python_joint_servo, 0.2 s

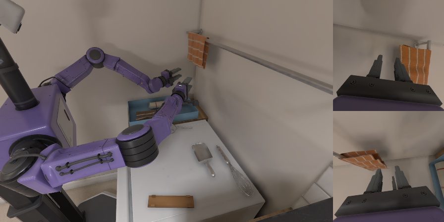R joints 105 25 64 82 -47 34 -133, 732 5 297, 81 56 15, 13 7 -99, 36. L joints 121 15 35 80 -148 -72 65, 776 185 287, 97 19 15, -15 -2 99, 35. Torso joints 725. Base. Camera 283 -628 644, 36 74 -57, 89 -45 -2
right.servo_j([1.839, 0.441, 1.126, 1.428, -0.823, 0.596, -2.323])
right.gripper.move(0.036)
left.servo_j([2.118, 0.255, 0.604, 1.404, -2.591, -1.257, 1.139])
left.gripper.move(0.035)
torso.move(0.725)
base.move(0.000, 0.000, 0.000)

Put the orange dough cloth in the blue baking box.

right.servo_j([1.790, 0.294, 1.121, 1.300, -0.811, 0.882, -2.479])
left.servo_j([2.035, 0.226, 0.557, 1.262, -2.771, -1.285, 1.299])
base.move(0.000, 0.000, -0.001)
